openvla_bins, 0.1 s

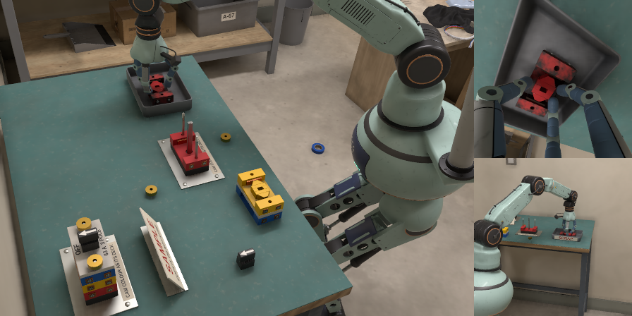R -228 -191 1314, -8 73 67, -92 21 -34, 34, tips 0 -45 146, 13 8 147, -13 8 147. Camera 796, 9 -73 -68

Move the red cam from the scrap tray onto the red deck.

128 128 128 128 128 128 51 128 130 128 127 128 128 129 128 128
